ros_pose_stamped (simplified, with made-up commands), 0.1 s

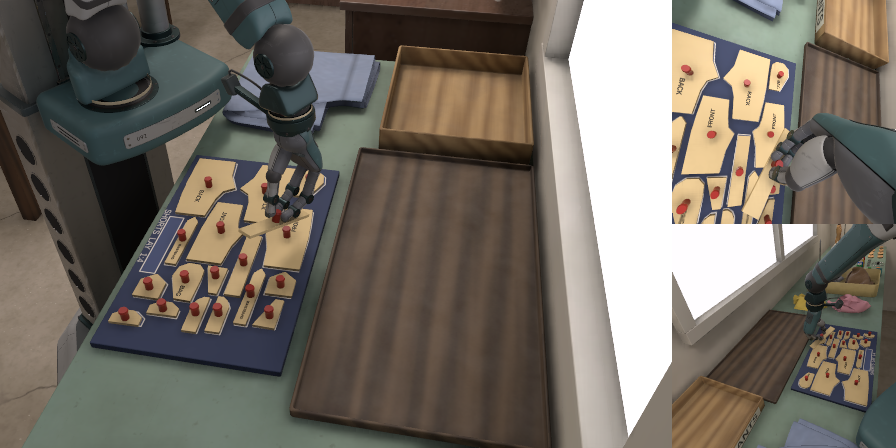R 470 -11 104, 2 -60 -80, 11 80 -59, 7, tips 15 35 124, 24 57 126, 6 58 125. Base. Camera 1023 -493 738, -50 55 -67, 74 67 0
pose: {position: {x: 0.4704, y: -0.0109, z: 0.1045}, orientation: {x: 0.048, y: 0.948, z: -0.313, w: 0.027}}
gripper: {position: 0.0074}
thumb: {thumb_x: 0.0148, thumb_y: 0.0350, thumb_z: 0.1242}
index: {index_x: 0.0240, index_y: 0.0566, index_z: 0.1259}
middle: {middle_x: 0.0063, middle_y: 0.0583, middle_z: 0.1249}
base: {forward: 0.0000, left: 0.0000, turn_left: 0.000}

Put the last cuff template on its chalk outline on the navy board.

pose: {position: {x: 0.4159, y: -0.0479, z: 0.1038}, orientation: {x: -0.074, y: 0.946, z: -0.315, w: 0.006}}
gripper: {position: 0.0042}
thumb: {thumb_x: 0.0150, thumb_y: 0.0368, thumb_z: 0.1237}
index: {index_x: 0.0240, index_y: 0.0553, index_z: 0.1257}
middle: {middle_x: 0.0063, middle_y: 0.0581, middle_z: 0.1248}
base: {forward: 0.0001, left: 0.0000, turn_left: 0.000}
